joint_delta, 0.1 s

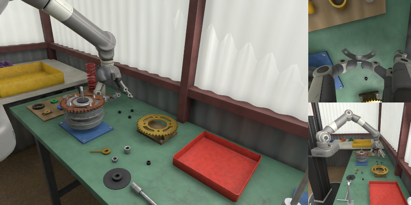R joints -55 54 -43 92 28 58 -12, 611 253 801, 4 -1 -100, 99 -13 4, 10, tips 0 -19 158, 30 106 172, 0 14 160, -30 102 174. Torso joints 705. Base. Camera 140 -581 1243, 61 66 -44, 75 -66 5

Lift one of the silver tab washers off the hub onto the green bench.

R512527521499534461502490t500508496i500502499m500488494r500507495 B500500500
